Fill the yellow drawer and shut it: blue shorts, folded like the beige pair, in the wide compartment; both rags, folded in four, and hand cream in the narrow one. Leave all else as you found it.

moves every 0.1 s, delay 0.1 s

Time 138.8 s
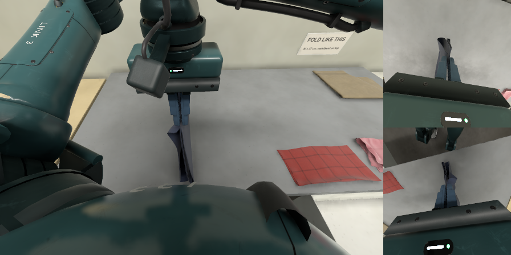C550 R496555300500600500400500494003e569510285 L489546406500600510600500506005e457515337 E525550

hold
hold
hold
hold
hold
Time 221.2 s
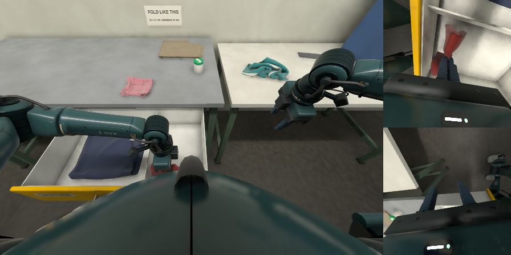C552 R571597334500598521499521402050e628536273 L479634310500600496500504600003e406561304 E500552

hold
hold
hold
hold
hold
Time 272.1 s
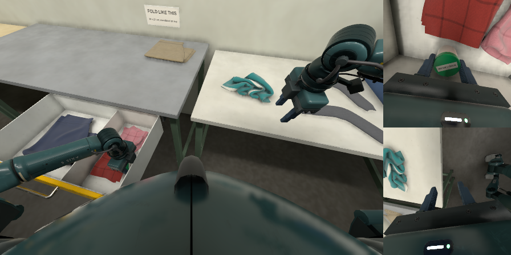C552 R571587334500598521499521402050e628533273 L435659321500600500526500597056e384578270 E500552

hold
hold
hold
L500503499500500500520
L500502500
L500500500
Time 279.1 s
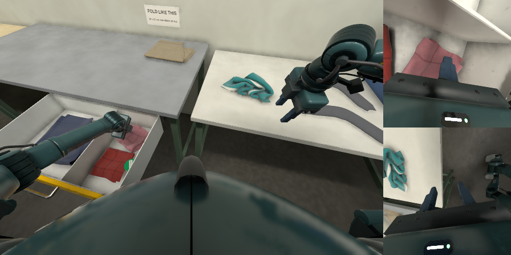C552 R571587334500598521499521402050e628533273 L415657371481589542524462590000e394581282 E500552

L503460480
L503462480497499498500
L502464479494499495500
L502464480493499494500
L502464480493499494500
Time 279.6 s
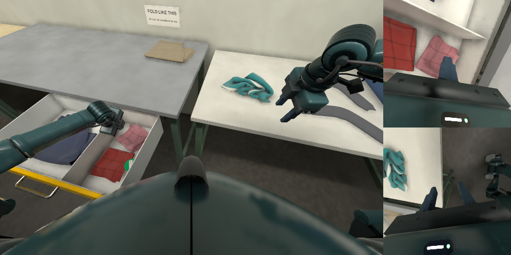C552 R571587334500598521499521402050e628533273 L416639361484591539522465591000e385573277 E500552

L503464479493498493500
L502467480494498494500
L501479488496499496500
L501493496
hold
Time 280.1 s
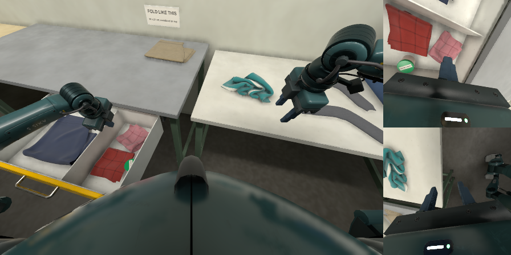C552 R571587334500598521499521402050e628533273 L417622351493595529516472595000e378565273 E500552

hold
L493497487500493496500
L487494473500486492500
L484493467501484490500
L485494468501484490500
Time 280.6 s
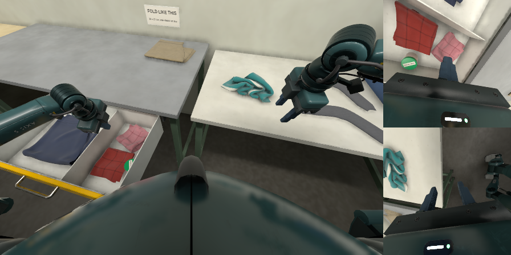C552 R571587334500598521499521402050e628533273 L414621346495596528505472596000e375562267 E500552

L485494468501483490500
L486494468501483490500
L485494468501483490500
L485494468500484490500
L485494467500484490500
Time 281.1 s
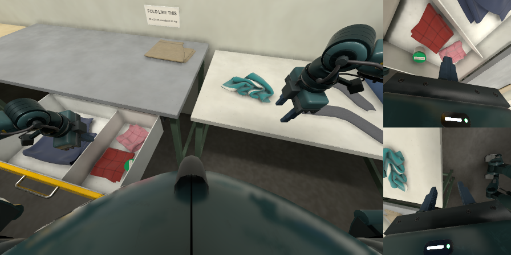C552 R571587334500598521499521402050e628533273 L406618329504595531470471591000e367546249 E500552

L486495468500484491500
L486498470501484491500
L487502472502485492500
L488504473502485492500e506473479
L489505473502485492500
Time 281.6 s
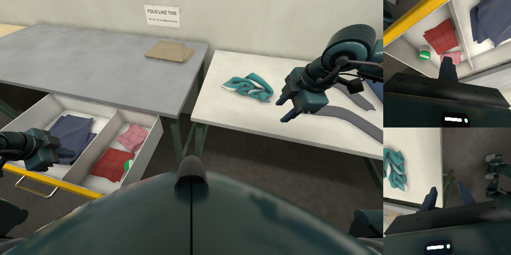C552 R571587334500598521499521402050e628533273 L398617312510593535440477577000e367525235 E500552

L489504473502485492500
L489504473501485492500
L488504473502485492500
L488505474502485493500
L489505474502485493500
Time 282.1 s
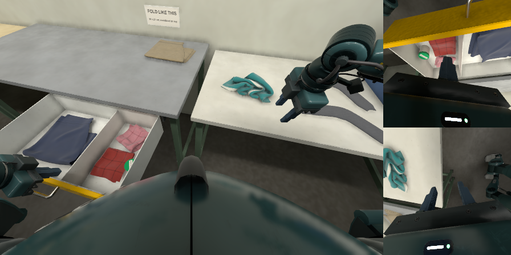C552 R571587334500598521499521402050e628533273 L392619298512590542419485556000e371514226 E500552

L489506475502486492500
L491514479502487492500
L494524485502488493500
L496528489502490494500
L497529490501491494500
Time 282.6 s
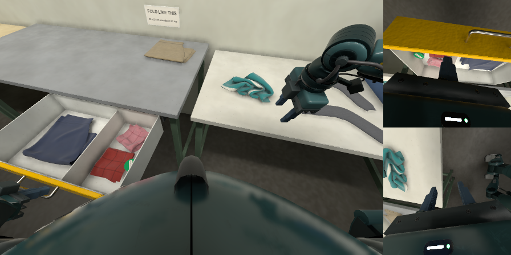C552 R571587334500598521499521402050e628533273 L387626286513586549406495534000e373516217 E500552

L500531496500494496500
L502531504
L503531508
L503529507500500500500
L502518505
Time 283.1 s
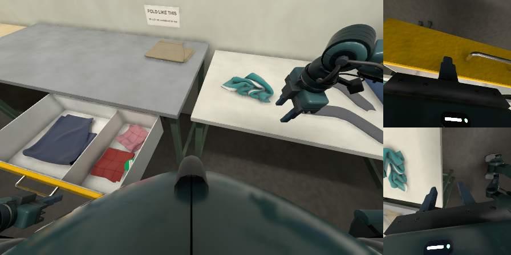C552 R571587334500598521499521402050e628533273 L387644286514585551403500526000e371539213 E500552

hold
hold
hold
L502500505
L503500511
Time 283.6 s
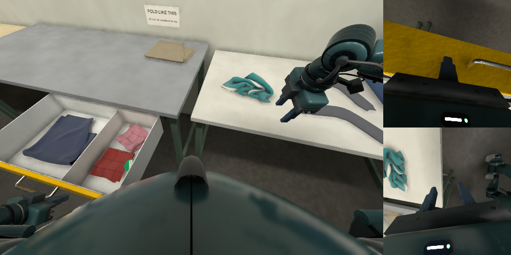C552 R571587334500598521499521402050e628533273 L387647287513585551403500526000e371540213 E500552

L504500514
L503500514
L505500517e496505513
L506500520e495504517
L507500523500500499500e493501525
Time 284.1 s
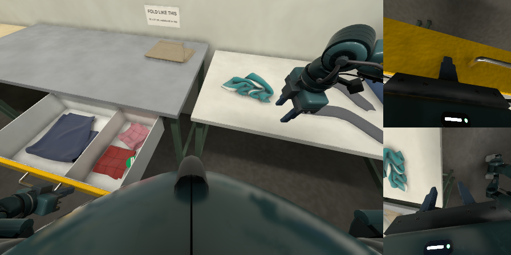C552 R571587334500598521499521402050e628533273 L389647294513585551403500526000e370543217 E500552

L508500526e493500530
L509500528e493498535
L509500530e495499538
L509501532e496498539
L509500533
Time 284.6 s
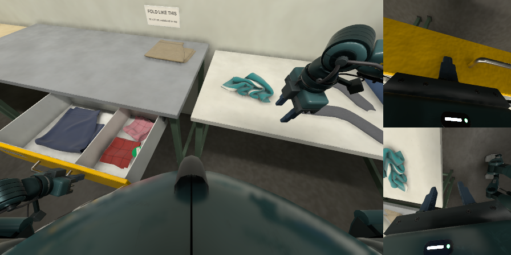C552 R571587334500598521499521402050e628533273 L393647308513585551403499525000e366543232 E500552

L509500534
L509500534e503500534
Re501502500 L509500534e503504530
L508500534e505506526
L508500534e506507527
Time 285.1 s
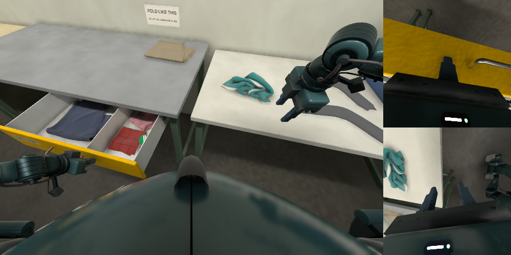C552 R571587334500598521500521402050e628533273 L397646325513585551403499525000e367543251 E500552

L508500535e506507524
L508499535e507510523
L508499534e507509521
L508500534e509506525
L508500534e511504528
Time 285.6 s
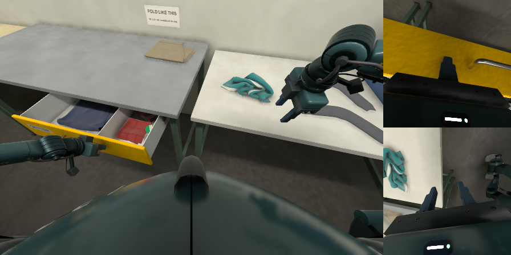C552 R571587334500598521499521402050e628533273 L402647342513585551403500525000e370548264 E500552

L508500534e512505527
L508501534500500500500
L508501532
L508500532
L507500531e514507521
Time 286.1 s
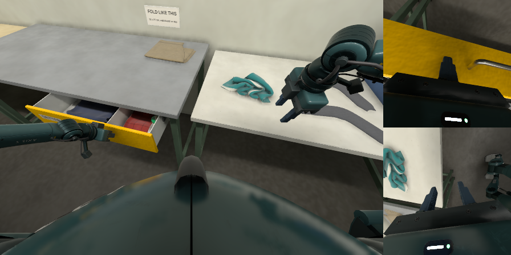C552 R571587334500598521499521402050e628533273 L406647359513585551403500525000e377549278 E500552

L507500530
L506501527
L505501525
L504501522
L504501520
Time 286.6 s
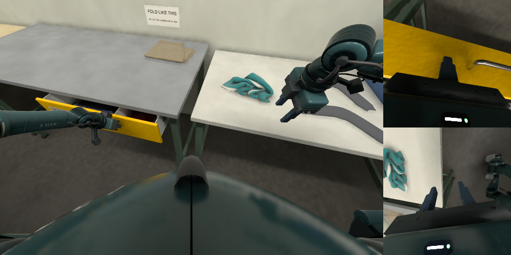C552 R571587334500598521499521402050e628533273 L410647372514585551403500526000e384552288 E500552

L503501518
L503501517
L502501514
L502500512
L501500508
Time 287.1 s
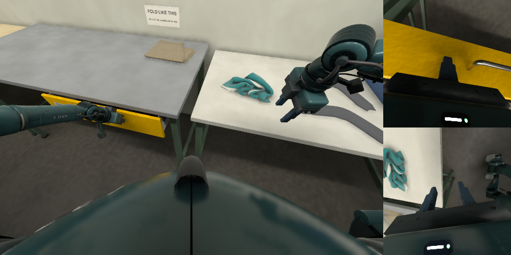C552 R571587334500598521499521402050e628533273 L412647381514585551403500526000e390555293 E500552

hold
hold
hold
L500500505
L501500510
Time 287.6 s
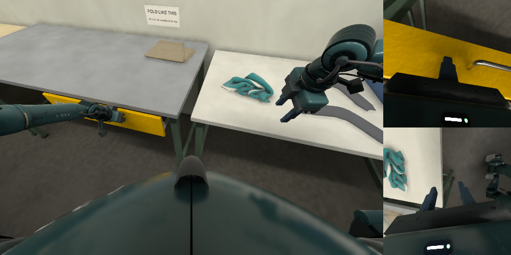C552 R571587334500598521499521402050e628533273 L412647382514585551403500526000e391556294 E500552

L502501512
L502501511
L502501509
L502501509
hold
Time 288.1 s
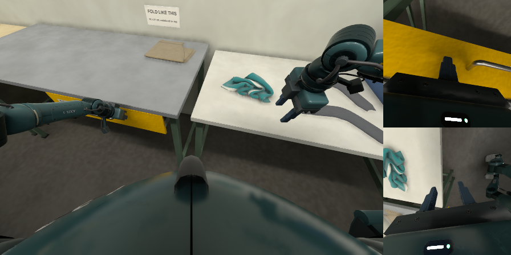C552 R571587334500598521499521402050e628533273 L414647387514585550403500526000e395559297 E500552

hold
L501500506
hold
L501500505
L500500500
L498499493
L497499487
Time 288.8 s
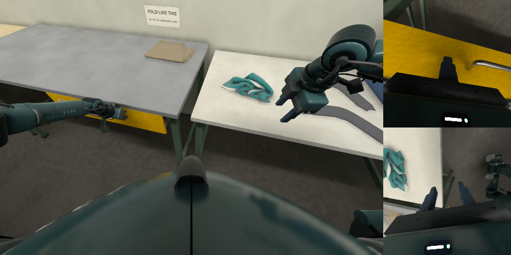C552 R571587334500598521499521402050e628533273 L414647386514585550403500526000e394559297 E500552

L495499482
L495493477
L496487471e478476482
L496483468e477477479
L496483467499500500540e477481474
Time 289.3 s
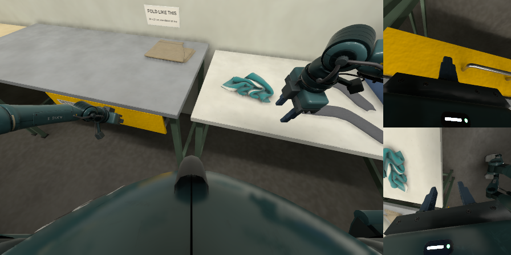C552 R571587334500598521499521402050e628533273 L411644376513585551403500525000e386551290 E500552

L496479466496500501540e478482472
L496474467493501501540e481482474
L496471467492501502540e483481474
L496471466492501502540e484486471
L496471466492500502540e485492469
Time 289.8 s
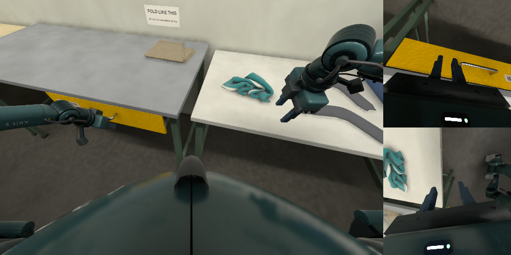C552 R571587334500598521499521402050e628533273 L408630357511589544403500526031e373540273 E500552

L495471467491500502540e488496469
L495471468491500503536
L496473469492501502500
L498483480495501501500
L499494492
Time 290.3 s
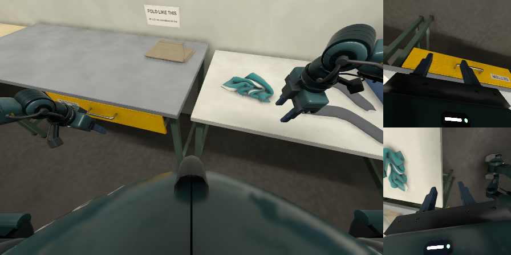C552 R571587334500598521499521402050e628533273 L406617341508594532403500525071e369539260 E500552

hold
L500500501499500500500
hold
hold
hold
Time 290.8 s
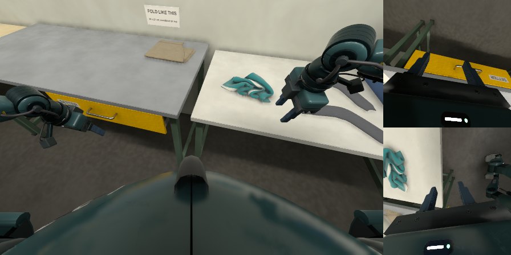C552 R571587334500598521499521402050e628533273 L406615339508595530403500526080e368538259 E500552

hold
hold
hold
hold
hold
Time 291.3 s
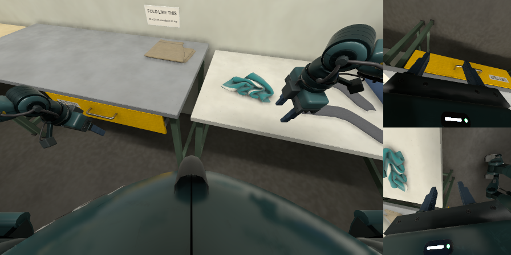C552 R571587334500598521499521402050e628533273 L406615339508595530403500526080e368538259 E500552

hold
hold
hold
hold
hold
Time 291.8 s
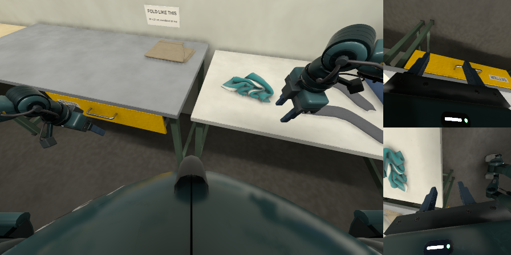C552 R571587334500598521499521402050e628533273 L406615339508595530403500526080e368538259 E500552

done
